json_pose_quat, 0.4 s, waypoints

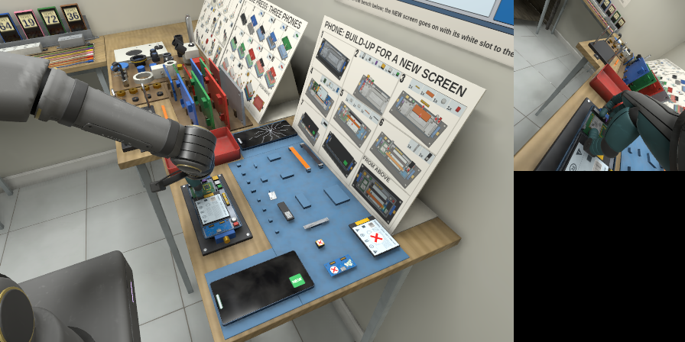R 347 287 21, 3 0 -100, 7 100 0, 14, tips 14 21 90, 15 58 91, 5 38 56. Base. Camera 302 -228 508, 26 70 -66, 92 -38 -5
{"arm": {"position": [0.347, 0.287, 0.021], "rotation": [0.014, 0.035, 0.999, 0.000], "gripper": 0.014, "thumb": [0.014, 0.021, 0.090], "index": [0.015, 0.058, 0.091], "middle": [0.005, 0.038, 0.056]}, "base": [0.000, 0.000, 0.000]}

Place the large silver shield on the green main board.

{"arm": {"position": [0.353, 0.287, 0.035], "rotation": [0.005, 0.031, 1.000, -0.003], "thumb": [0.015, 0.020, 0.090], "index": [0.014, 0.058, 0.092], "middle": [0.005, 0.037, 0.058]}}
